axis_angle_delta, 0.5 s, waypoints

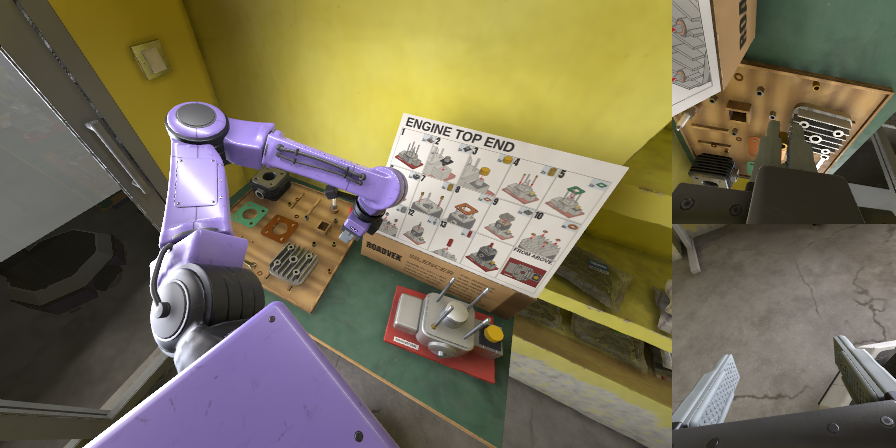R -100 -287 486, -82 0 -57, 0 100 0, 94. L 390 329 975, -10 34 -94, -94 -33 -2, 10. Base. Head 48 50. Camera 102 57 1489, 43 47 -77, 74 -68 0

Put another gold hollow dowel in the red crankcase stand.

right position: 0.0 0.0 0.0
left position: 6.1 -21.1 6.4; rotation: -0.18 0.09 0.98 2.7; gripper: 0.0
base: 0.0 0.0 0.0
